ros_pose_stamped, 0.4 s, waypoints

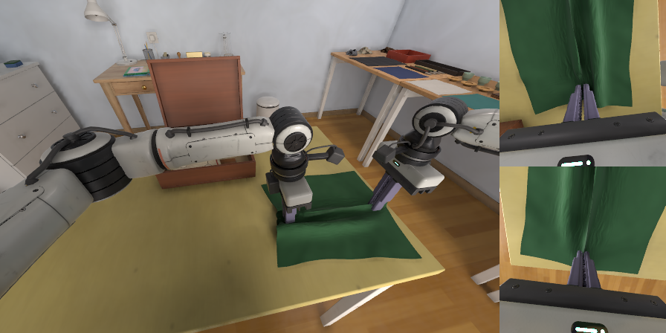R 466 -343 14, 0 0 -100, 99 15 0, 3. L 427 -100 16, 3 -14 -99, -99 -16 -1, 6. Base. Head 0 42. Camera 153 0 432, 75 0 -67, 0 -100 0
right_pose: {position: {x: 0.4656, y: -0.3433, z: 0.0136}, orientation: {x: 0.651, y: 0.759, z: -0.001, w: 0.001}}
right_gripper: {position: 0.0026}
left_pose: {position: {x: 0.4273, y: -0.1002, z: 0.0161}, orientation: {x: 0.758, y: -0.648, z: 0.058, w: 0.044}}
left_gripper: {position: 0.0057}
base: {forward: 0.0000, left: 0.0000, turn_left: 0.000}
head: {pan: -0.001, tilt: 0.731}

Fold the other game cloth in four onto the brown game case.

right_pose: {position: {x: 0.4656, y: -0.3443, z: 0.0150}, orientation: {x: 0.651, y: 0.759, z: -0.002, w: 0.000}}
right_gripper: {position: 0.0018}
left_pose: {position: {x: 0.4275, y: -0.0990, z: 0.0167}, orientation: {x: 0.758, y: -0.648, z: 0.052, w: 0.044}}
left_gripper: {position: 0.0000}
base: {forward: 0.0000, left: 0.0001, turn_left: 0.000}
